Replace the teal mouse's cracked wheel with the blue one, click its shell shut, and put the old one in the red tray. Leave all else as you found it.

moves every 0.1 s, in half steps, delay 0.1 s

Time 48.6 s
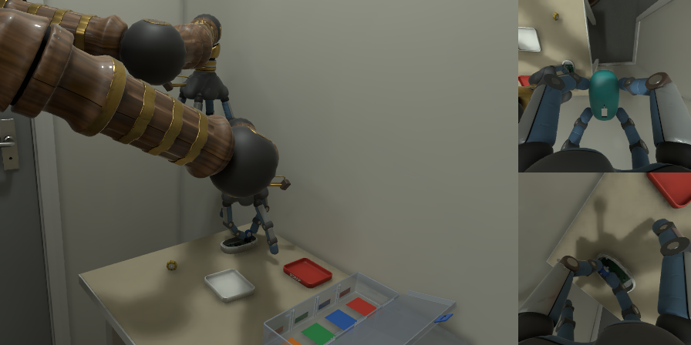C518 R500631520513598511421517441019t500480678i616500677m500519678r376500674e494548408 L464573544500600500401500512073t500546678i547498678m500454679r454499679e453512440

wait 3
R498504498
R498508498
R498510500
R498508500
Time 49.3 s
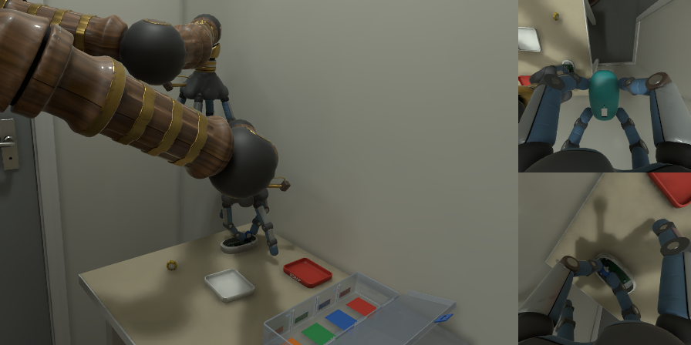C518 R500632520513599511421517441019t500480678i616500677m500519678r376500674e494548408 L464573544500600500401500512073t500546678i547498678m500454679r454499679e453512440

R498506498
R498504498
hold
Lt499490497i486504496r517493494
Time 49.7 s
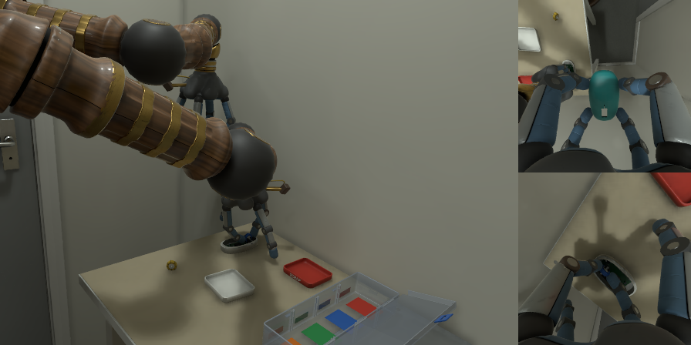C518 R500634520513598511421517441019t500480678i616500677m500519678r376500674e493549408 L464573544500600500401500512073t500546678i547498678m500454679r454499679e453512440

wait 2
Rt500505498m500493497r497500498
Rt500500501m500499500r499500500
Rt500499500m500501500
Rt500498499m500501499
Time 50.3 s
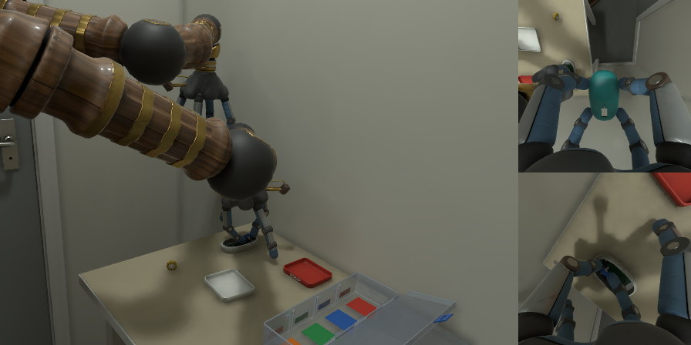C518 R500634520513598512421517441019t500480679i616500677m500519679r377500675e493549408 L464573544500600500401500512073t500546678i547498678m500454679r454499679e453512441

R498500500t500497499m500502499
Rt500497500i502500499m500503500
Rt500495501i506500497m500505500r497500498
Rt500495501m500504500
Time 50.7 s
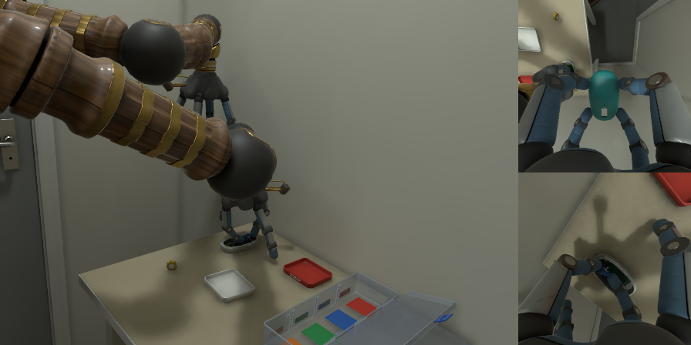C518 R500634520513598511421517441023t500478678i616500677m500521678r376500674e493549408 L464573544500600500401500512073t500546678i547498678m500454679r454499679e453512441

Rm500502500r498500499
Rr498500499
R498490498t500498500r500500501
R498474498r499500500
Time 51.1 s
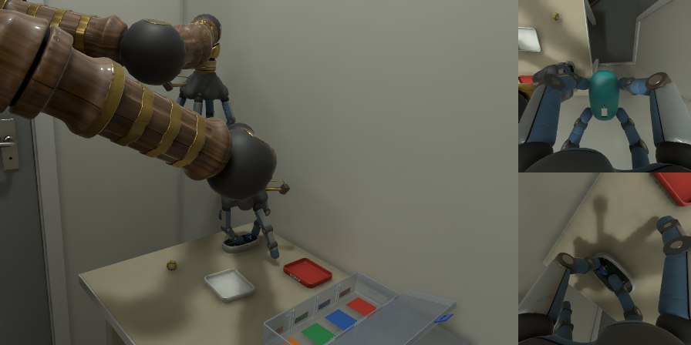C518 R500634520513598512421517441031t500474678i621500674m500524678r372500672e493549408 L464573544500600500401500512073t500546678i547498678m500454679r454499679e453512440

R500456498t500501500i506500497r495500497
R500440498i513500493m500501500r488500492
R506438487500504500500i522500485m500502501r485500489 L503506492
R520444469498510502500i519500487e526478480 L513520484
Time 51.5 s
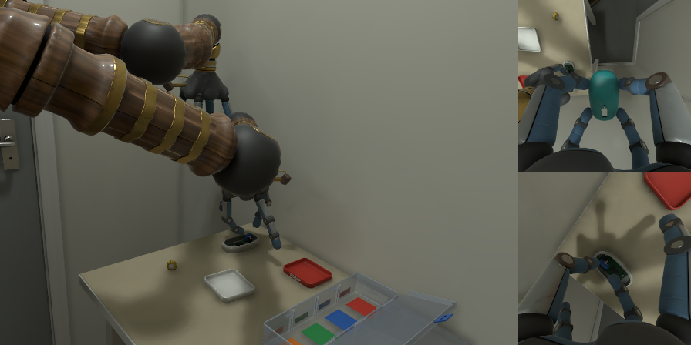C518 R500626520513598512422518441031t500474678i627500671m500525678r369500670e496546407 L464573544500600500401500512073t500546678i547498678m500454679r454499679e453512441

R536454447497516506500e531486465 L525536472
R549462429497522508500r495500495e533494449 L537552462
R557468419496526510500r495500495 L544562455502502500500
R559468417496526510500i501500499 L547566451
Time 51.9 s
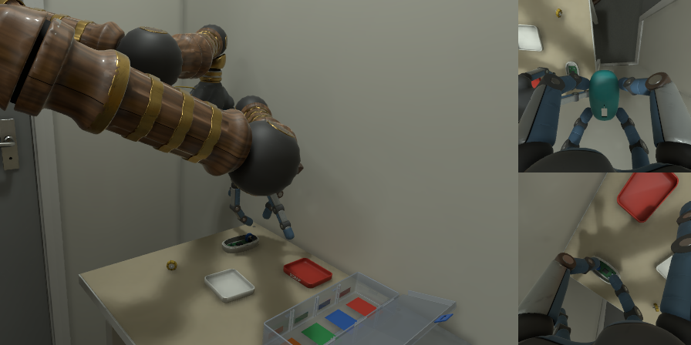C518 R508615509512599509415515450032t500474678i645500658m500526679r358500661e503543398 L470581539500600500401500512073t500546678i547498678m500454679r454499679e452516436

R557468417495526507500r497500497 L547568451e490528474
R555468416495526507500 L547566453
R557468419495526507500r497500497 L545566453
R557470417494526509500r494500494e520492447 L544568455500502498500
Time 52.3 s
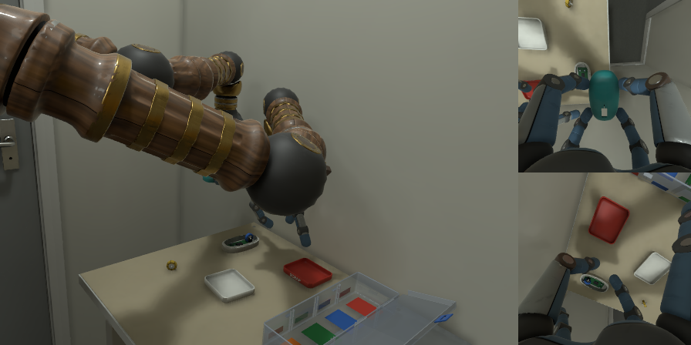C518 R521608491507600505406509468033t500474678i646500657m500526679r360500663e509544383 L481596528499600500401499513073t500546678i547498678m500454679r454499679e450523428

R555470420494526509500e517490448 L545566453
R554470424497524508500e514492454 L544564457
R543476439497520506500e511494463 L535560465
R530482457497514504500e508492479 L520552479
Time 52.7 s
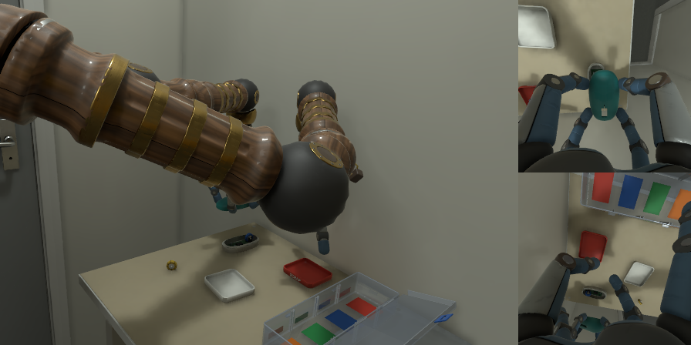C518 R534602473502600502401502486033t500474678i646500657m500526679r360500663e513543370 L492611519499600501401499514073t500546678i547498678m500454679r454499679e447530424

R515488474496508501500r494500495 L508542491
L498536498
R498498500r497500497 L496526501
R498498502500500500500r498500498
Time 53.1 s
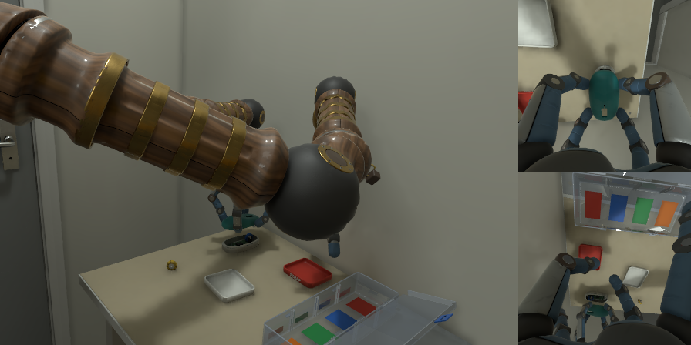C518 R539599466500600501400500494033t500474678i646500657m500526679r358500661e515542365 L495621515500600501401499514073t500546678i547498678m500454679r454499679e445535424

R498498500
Rr498500498
hold
hold
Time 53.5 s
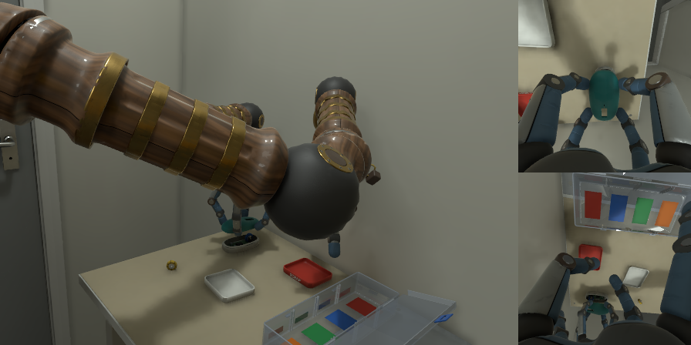C518 R539599466500600501400500494033t500474678i646500657m500526679r355500658e515542365 L495623515500600501401500514073t500546678i547498678m500454679r454499679e445535424

hold
hold
R496498501
R495498503 L496498501
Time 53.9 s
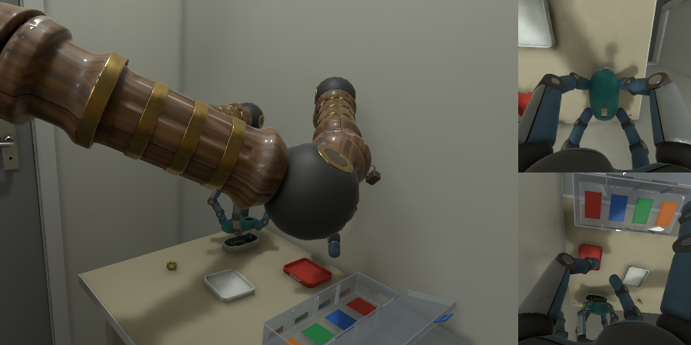C518 R539599467500600501400500494033t500474678i646500657m500526679r354500657e515542365 L495623516500600501401500514073t500546678i547498678m500454679r454499679e445535424

hold
hold
hold
hold
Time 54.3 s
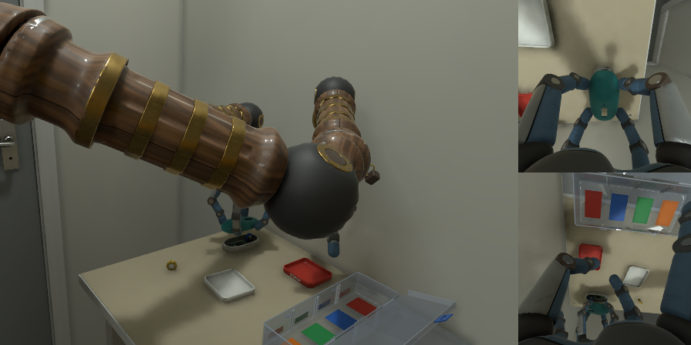C518 R538600467500600501400500494033t500474678i646500657m500526679r354500657e515542366 L495623516500600501401500514073t500546678i547498678m500454679r454499679e445535424

hold
hold
hold
hold
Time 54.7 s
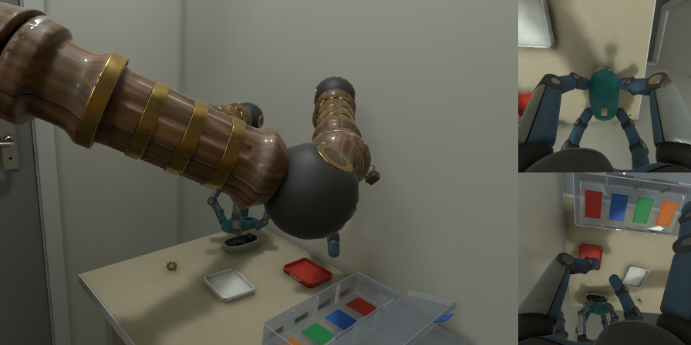C518 R538600467500600501400500494033t500474678i646500657m500526679r354500657e515542366 L495623516500600501401500514073t500546678i547498678m500454679r454499679e445535424

hold
hold
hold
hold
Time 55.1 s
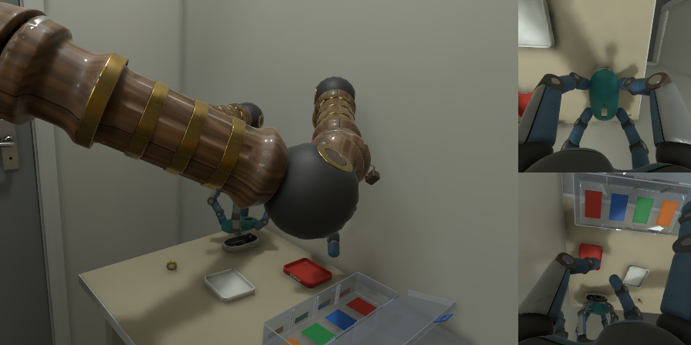C518 R538600467500600501400500494033t500474678i646500657m500526679r354500657e515542366 L495623516500600501401500514073t500546678i547498678m500454679r454499679e445535424

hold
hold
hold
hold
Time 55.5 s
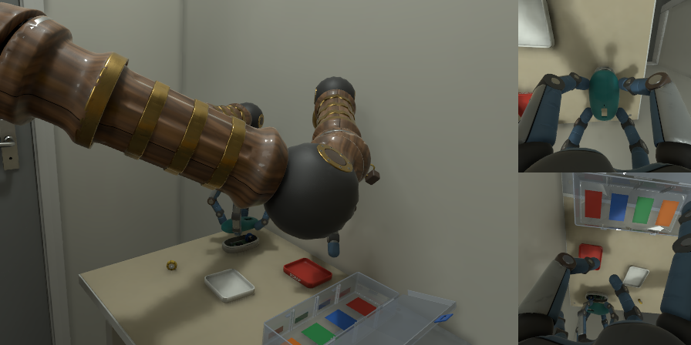C518 R538600467500600501400500494033t500474678i646500657m500526679r354500657e515542366 L495623516500600501401500514073t500546678i547498678m500454679r454499679e445535424

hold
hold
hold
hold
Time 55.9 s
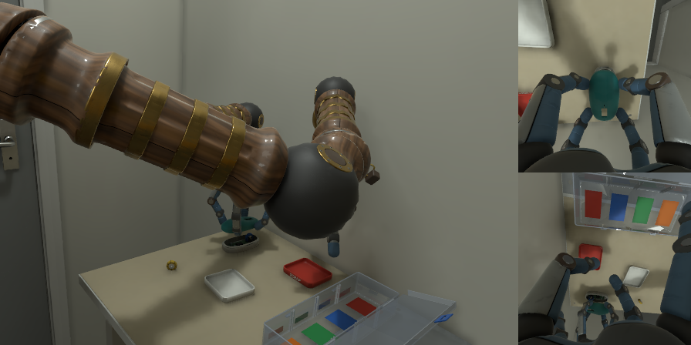C518 R538600467500600501400500494033t500474678i646500657m500526679r354500657e515542366 L495623516500600501401500514073t500546678i547498678m500454679r454499679e445535424

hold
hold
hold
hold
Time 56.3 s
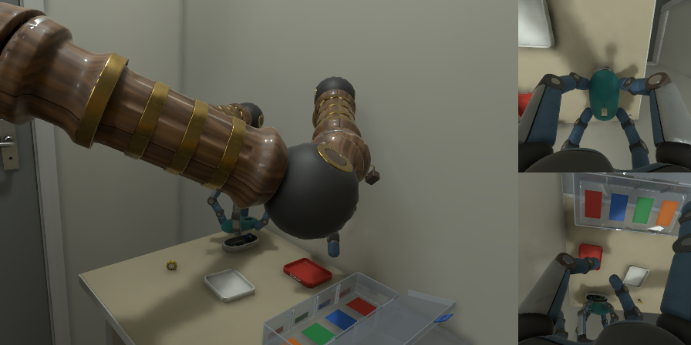C518 R538600467500600501400500494033t500474678i646500657m500526679r354500657e515542366 L495623516500600501401500514073t500546678i547498678m500454679r454499679e445535424

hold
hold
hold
L499514504
